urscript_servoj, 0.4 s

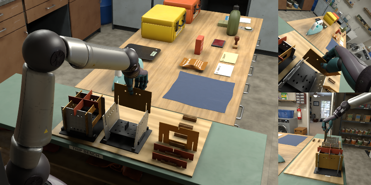R joints 30 15 22 101 24 29 -43, 577 -30 204, 8 3 -100, 97 25 8, 0, tips 16 39 124, 23 52 125, 4 50 125, -12 48 122, -28 49 109. Torso joints 656. Base. Camera -379 -576 886, 75 40 -53, 49 -87 2
servoj([0.5175, 0.2576, 0.3755, 1.7683, 0.4254, 0.4982, -0.7451])
rq_move(255)
set_thumb([0.016, 0.039, 0.124])
set_index([0.023, 0.052, 0.125])
set_middle([0.004, 0.050, 0.125])
set_ring([-0.012, 0.048, 0.122])
set_little([-0.028, 0.049, 0.109])
set_torso([0.656])
set_base([0.000, 0.000, 0.0000])

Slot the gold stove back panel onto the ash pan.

servoj([0.5598, 0.2848, 0.4037, 1.7812, 0.4851, 0.4792, -0.8121])
set_thumb([0.016, 0.059, 0.116])
set_index([0.020, 0.038, 0.119])
set_middle([0.005, 0.047, 0.124])
set_ring([-0.012, 0.045, 0.120])
set_little([-0.028, 0.050, 0.109])
